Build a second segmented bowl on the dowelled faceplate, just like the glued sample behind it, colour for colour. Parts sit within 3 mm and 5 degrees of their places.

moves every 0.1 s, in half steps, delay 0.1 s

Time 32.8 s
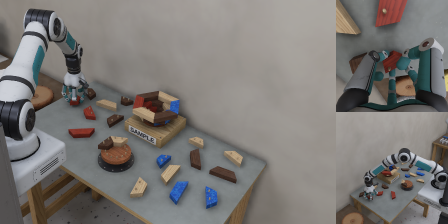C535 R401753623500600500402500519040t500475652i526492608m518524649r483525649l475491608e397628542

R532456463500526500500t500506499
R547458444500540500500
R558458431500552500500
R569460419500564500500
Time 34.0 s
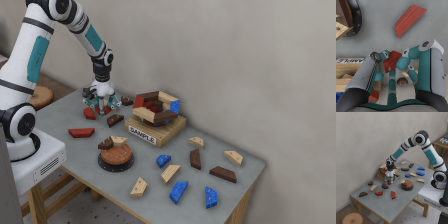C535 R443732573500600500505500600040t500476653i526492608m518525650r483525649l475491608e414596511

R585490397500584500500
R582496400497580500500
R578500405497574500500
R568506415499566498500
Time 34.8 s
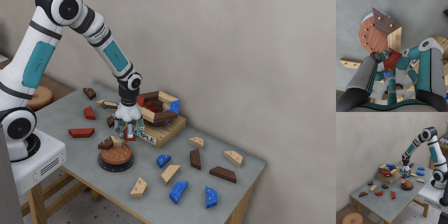C535 R472735537500600500588500548040t500476653i526492608m518525650r483525649l475491608e427591494

R500532487
R494524495
R495518496
hold
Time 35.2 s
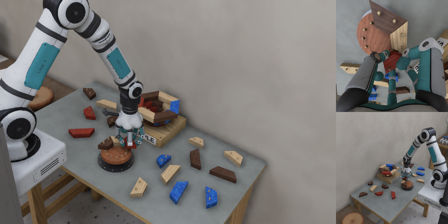C535 R473741535499600500590500544040t500476653i526492608m518525650r483525649l475491608e431594496

R499502498
R499498498
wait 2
R495500494498502501500
R491502492
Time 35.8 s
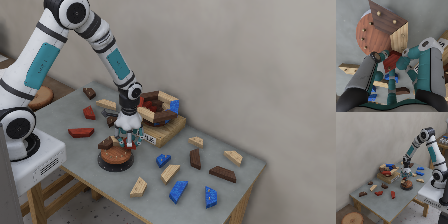C535 R473742535500600500590500544040t500476653i526492608m518525650r483525649l475491608e431594497

R492502493498502501500
R496502495
R499506498
R499508498
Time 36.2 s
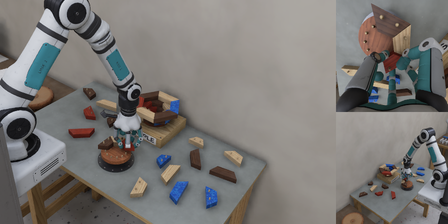C535 R471743534499600499590501543040t500476653i526492608m518525650r483525649l475491608e431594497

R500506500
hold
R500500497
hold
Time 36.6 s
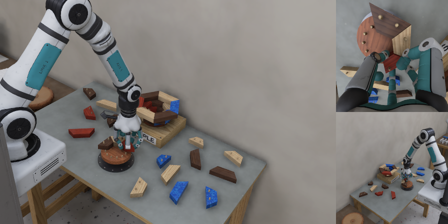C535 R471744534499600499590502543040t500477653i526492608m518525650r483525649l475491608e432595498

hold
R500502497
R500504497
R500506497
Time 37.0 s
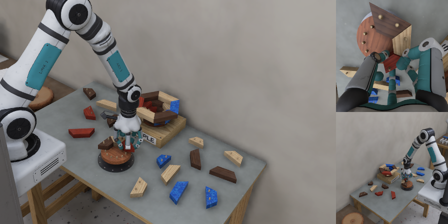C535 R471744534499600499590501543040t500477653i526492608m518525650r483525649l475491608e432595498

R499504498
hold
R500500497
hold
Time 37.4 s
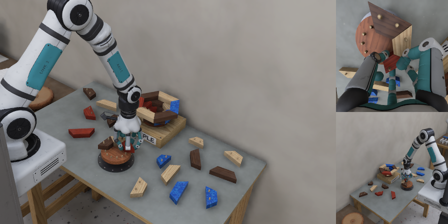C535 R471745534499600499590501543040t500477652i526492608m518525650r483525649l475491608e433596498

hold
Rt500497500m502502500r498502500
Rm502503500
Rt500497500
Rt500497500r498503500
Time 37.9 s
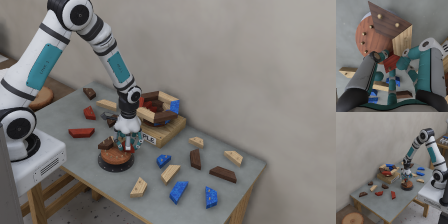C535 R472745534499600499590502543044t500475652i526492608m519526650r482527649l475491608e433596498

Rt500497500m502502500r498502500
Rt500497500
R499498498t500497499r498501499
Rt500497499m501502499r498502499
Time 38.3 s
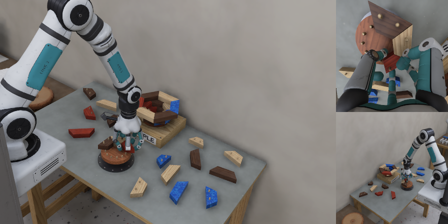C535 R472745534499600499590502543050t500471652i526492608m521529650r480529649l475491608e433596498

Rt500497499m501502499
Rt500497499r498502499
Rt500497499m502502499
Rt500497499
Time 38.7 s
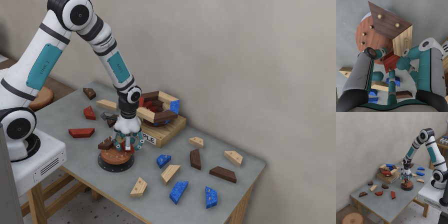C535 R471745534499600499590502543055t500468651i526492608m522530649r478531648l475491608e433596498

Rt500495497m500500498r501499499
R499490498t500497496m499499498
R499480498
R500466497502500499500
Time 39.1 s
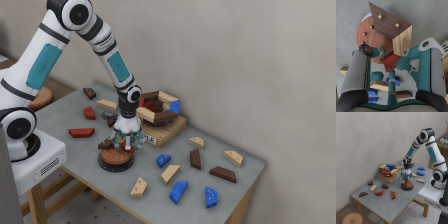C535 R471744534499600499590502543058t500463647i526492608m522530647r478530647l475491608e433595498

R499458498
R489460511502498499500
R478468527500496500500
R467478543500492500500
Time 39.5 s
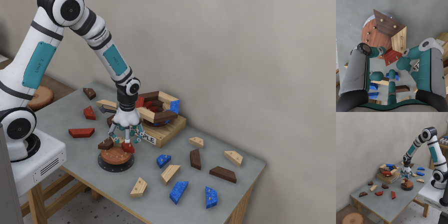C535 R470736536500600500590500544058t500463647i526492608m522530647r478530647l475491608e428591494

R461486555500490500500
R457492568502490499500
R454496578500488500500
R456502587500484500500
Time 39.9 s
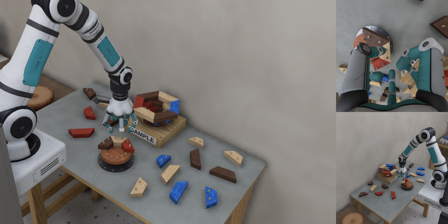C535 R462734549500600500587500550058t500463647i526492608m522530647r478530647l475491608e423591498

R457506596503482500500
R463510604503480498500
R468512610505478496500
R477514615507476492500
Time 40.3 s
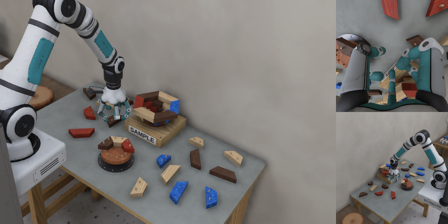C535 R454735567501600500580499560058t500463647i526492608m522530647r478530647l475491608e420596509

R487514618508476491500
R498516620510476493500
R504516618508476494500
R511516613505476496500
